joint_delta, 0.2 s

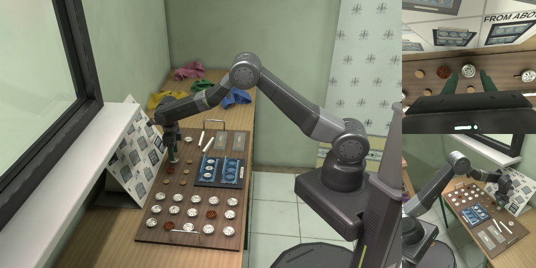R joints -52 63 51 0 66 -3, 528 484 55, 0 0 -100, 82 -57 0, 52. Torso joints 434. Base. Camera -664 884 938, 77 -35 -53, -44 -90 -5

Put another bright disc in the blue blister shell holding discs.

R500512502500485500500 B500500500
